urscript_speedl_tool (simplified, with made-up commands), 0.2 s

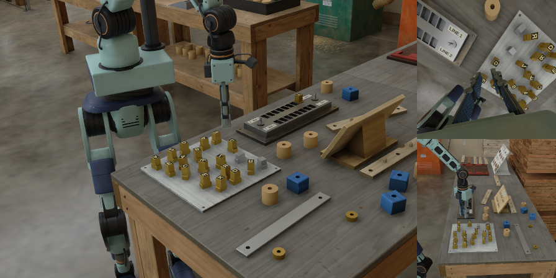R 8 611 1270, 0 100 0, -2 0 -100, 27. Base. Camera 704, -3 47 88, 100 7 0

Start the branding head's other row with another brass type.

speedl(in_tool([-0.200, 0.199, 0.001, 0.02, 0.01, 0.65]), a=5)
rq_move(205)
set_base([0.000, 0.000, 0.00])
